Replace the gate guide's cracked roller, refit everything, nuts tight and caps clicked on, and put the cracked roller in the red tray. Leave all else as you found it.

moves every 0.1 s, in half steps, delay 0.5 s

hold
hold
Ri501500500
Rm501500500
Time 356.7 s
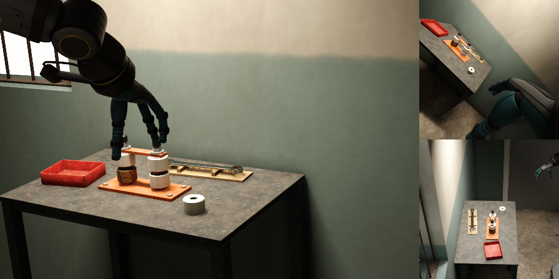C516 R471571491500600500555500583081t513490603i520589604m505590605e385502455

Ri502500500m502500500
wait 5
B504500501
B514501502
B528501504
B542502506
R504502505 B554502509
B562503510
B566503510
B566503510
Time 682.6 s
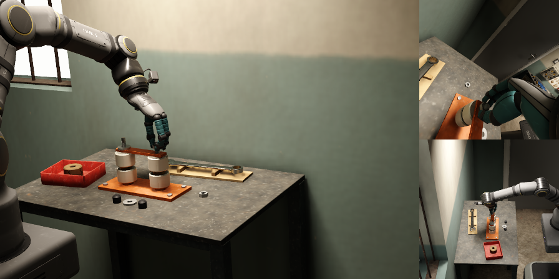C516 R467601593500600500559500419015t513526604i520554605m505553605e408530550

Rt501514496i499496498m499496497
Rm499495498
R502500499500496500500t501511497i499495498
R502498499500462500500t501506498i499496499m500497499
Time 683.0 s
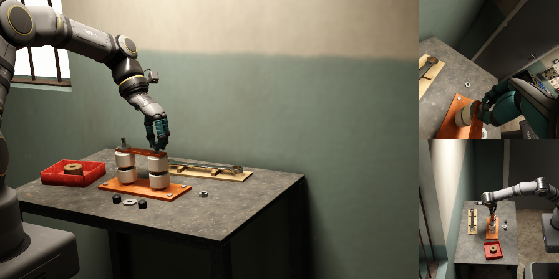C516 R467601593500600500559500419014t512524605i520551605m506551606e408530550

R502498499500420500500
R502498499500384500500
R502498499500368500500t501508498
R502500499500362500500t501510498m500497499
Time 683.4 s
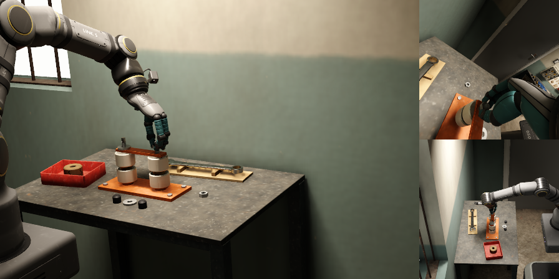C516 R467601593500600500559500419011t512528604i520552605m505550604e408530550

R500500500500362500500t502511497i500496499
R500500500500366500500t502512497m500496499
R500500500501372502500i499495498
R500500500501386502500i499494498m500495498
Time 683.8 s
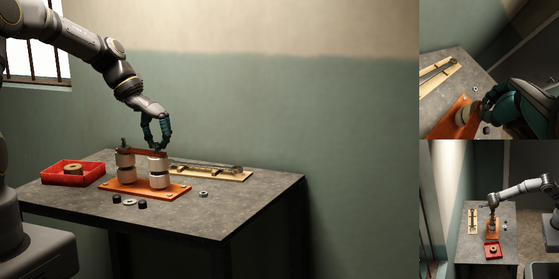C516 R467601593500600500587500451011t512526604i519551605m505550604e406524544

R503498500503402500500t501511497
R503498500502418499500t501510497m500495498
R503498500500424497500t501507498i499495499m500496499
R503500500499424498500m500497499
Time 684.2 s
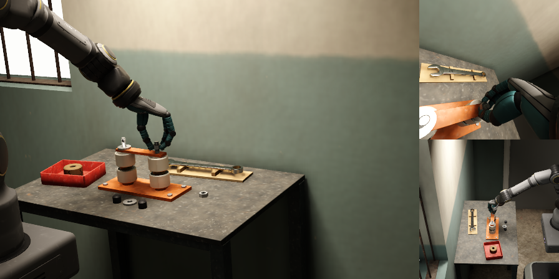C516 R467602593500600499596501527011t512527604i520551605m505550605e406515528

R503500500499422498500
R501500502500420500500
R501498502503408500500t501509497i499494498m500496498
R501498502501390502500t501510497i499493498m500495498
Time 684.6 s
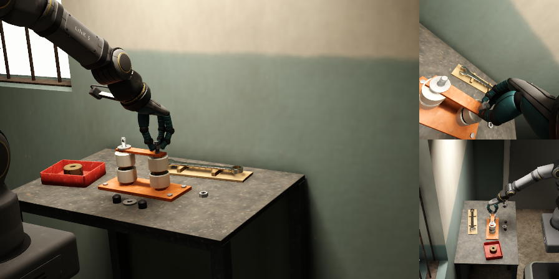C516 R467602592499600500568501573010t512528604i520552605m505550605e411512519

R501498502501374502500t501511497
R501500502501366502500
R500500500501362502500
R502500499500362500500
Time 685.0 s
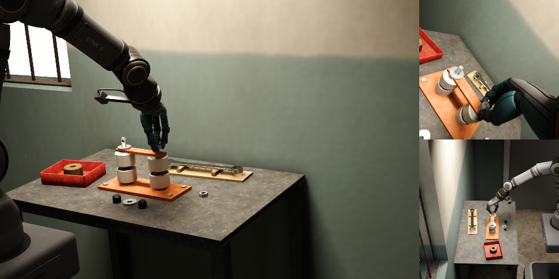C516 R467602592500600498531501595011t513528604i520552605m505550605e418513516

R502500499500386500500
R502502499500428500500
R500502497
R500500497
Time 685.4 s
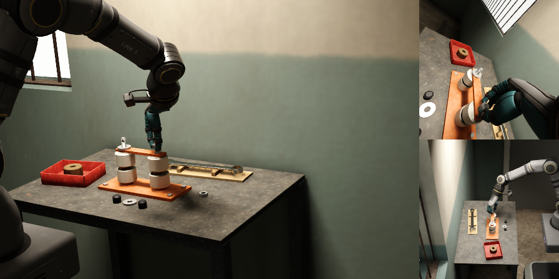C516 R467601593500600500454500589011t512527604i520550605m505549605e435521518

Rt501508497i499496498m500498499
hold
Rt502508498
R500496500t502507498
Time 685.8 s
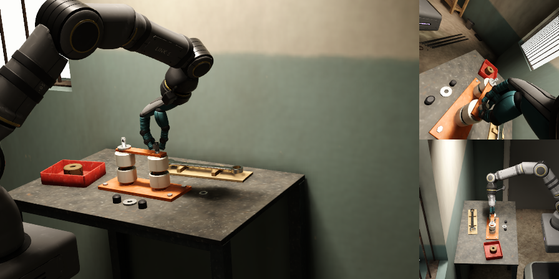C516 R467601593500600500417500556010t512527604i520551605m505550605e443529523

R500492500
R500486500
R500482500
R500478500
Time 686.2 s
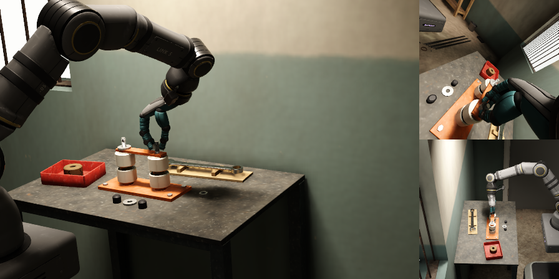C516 R467601593500600500416500554011t512527604i520551605m505550605e444529523

R500478500
R500482500t501507498i499496499
R500486500
R500490500
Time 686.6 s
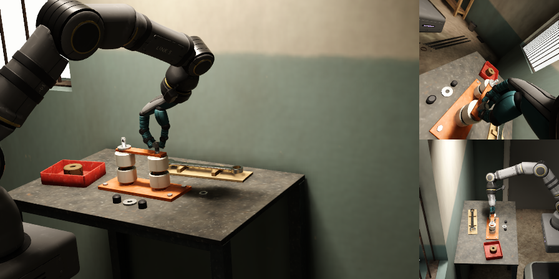C516 R467600593500600500416500555011t513527604i520552605m505550605e444529523

Rt500507498
hold
hold
hold
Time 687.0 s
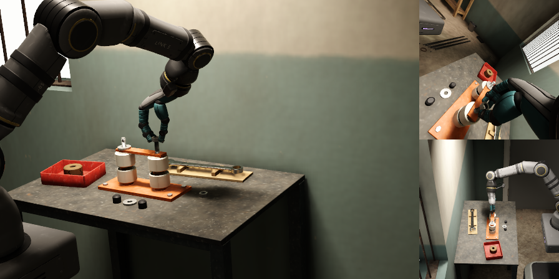C516 R467597593500600500416500554011t513527604i520552605m505550605e443528523

R503492488500506500500
R505482474500514500500t501505499
R509476451500528500500m500498500
R512480435500540500500
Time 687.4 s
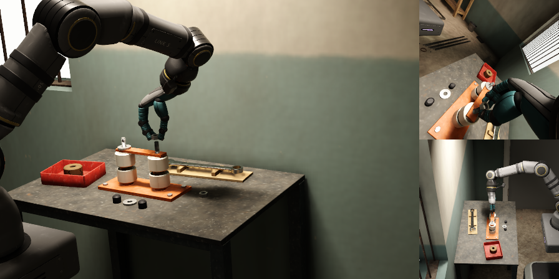C516 R467596593500600500416500554011t512527604i520552605m505550605e443528523

R514508425500546500500
R516542421500548500500t501506498m500498499
R516574424500546500500t501507498
R516594424498544501500t501508498m500497499
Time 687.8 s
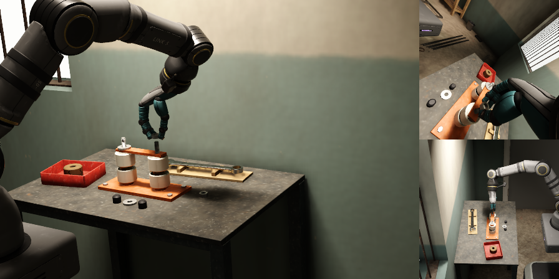C516 R467594590500600500419500558011t512527604i520552605m505550605e442527522

R516602427500544500500t500506499m500498499
R514604428500542500500t500505499
R512598439500538500500t500506499
R508588450500530500500t501507498
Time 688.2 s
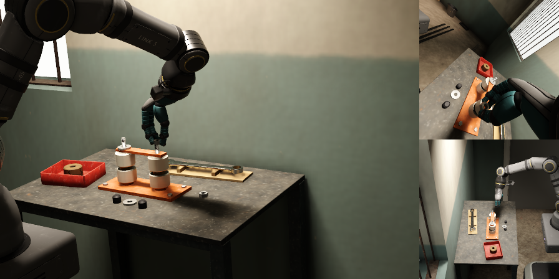C516 R469597578500600500436500577011t512527604i520552605m505550605e435520514

R506570468498520501500t501508498m500497499
R503550483t501506498m500498499
R501530494499504498500t501505498i500497499
R502518499
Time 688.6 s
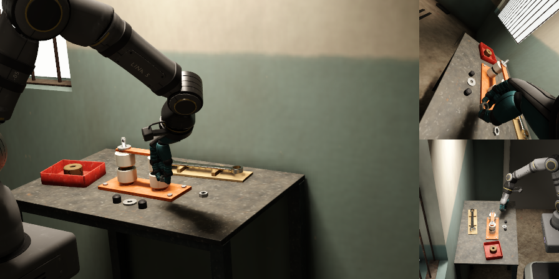C516 R472613566500600500457500590011t512527604i520551605m505550605e435519509

hold
Rt500505499
Rt500506499
Rt500507499i499496499
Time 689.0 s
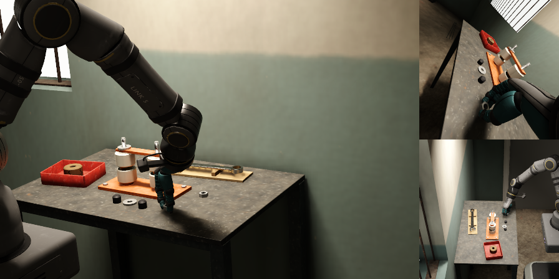C516 R473625561499600500467500594011t512527604i520551605m505550605e439521507

Rm500497499
Ri499495499
Rt500503499i500498499m500498499
Rt500499500i500500499m500500499
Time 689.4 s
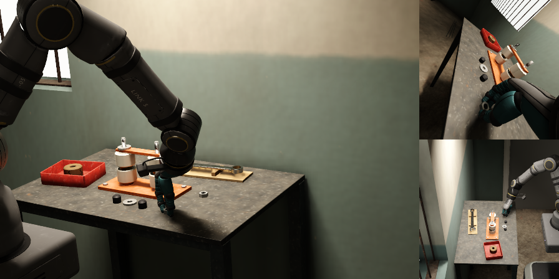C516 R473626561501600500467500595011t512527604i520552605m505550605e440522507

Ri500501500m500501500
Rt500498500i500502500m500502500
Rt500497500i500502500m500502500
Rt500496500i500503500m500503500
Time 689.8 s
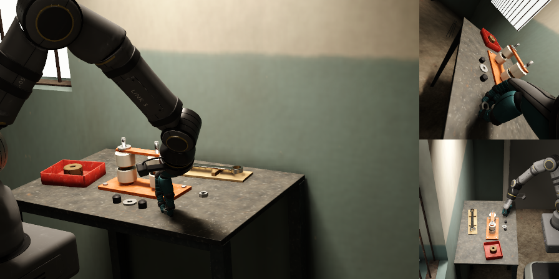C516 R473626561501600500468500595011t512527604i520552605m506550605e440522507

Rt500491500i500507500m500508500
Rt500490500i499508500m500509500
Rt500490500i499509500m500509500
Ri499507501
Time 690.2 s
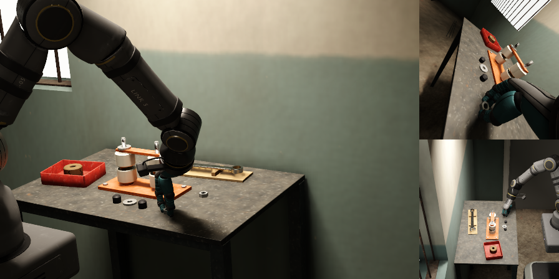C516 R473626561501600500467500595013t513527604i520553605m506552605e440522507

Rt500495501m500504501
Rt500500501i500503501
R500496503t501507500i501500500m500498500
R500488503t501512498i500497499m500496499
